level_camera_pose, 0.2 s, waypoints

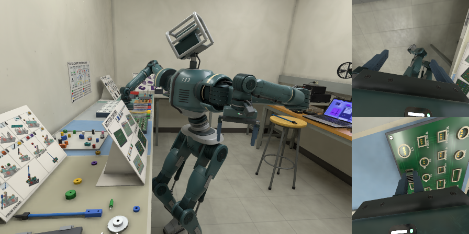R -353 447 1371, 1 100 1, 99 -1 10, 15. L 232 276 651, -1 100 0, -97 -1 23, 110. Base. Camera 500, 1 29 96, 100 -5 0
R412612593501600501599499510015 L558569413499600500403499523110 B500500500

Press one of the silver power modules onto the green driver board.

R412613593501600501599499510008
